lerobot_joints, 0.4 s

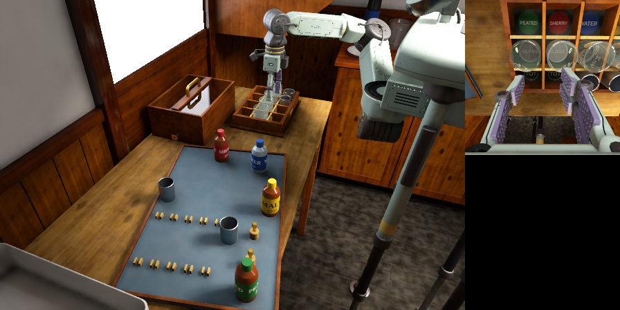R joints 71 114 -68 114 -59 99 39, 611 -42 135, 0 -1 -100, 21 -98 1, 55. Torso joints 584. Base. Camera 120 952 665, 45 -67 -59, -83 -55 -1
{"j1.pos": 70.6, "j2.pos": 113.6, "j3.pos": -67.8, "j4.pos": 114.3, "j5.pos": -59.3, "j6.pos": 99.0, "j7.pos": 38.6, "grip.pos": 46, "t1.pos": 583.5, "forward.pos": 0.0, "left.pos": 0.0, "turn_left.pos": 0.0}

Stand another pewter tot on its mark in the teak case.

{"j1.pos": 54.9, "j2.pos": 114.9, "j3.pos": -68.5, "j4.pos": 111.7, "j5.pos": -58.7, "j6.pos": 98.8, "j7.pos": 51.8, "grip.pos": 46, "t1.pos": 584.9, "forward.pos": 0.1, "left.pos": -0.1, "turn_left.pos": 0.0}
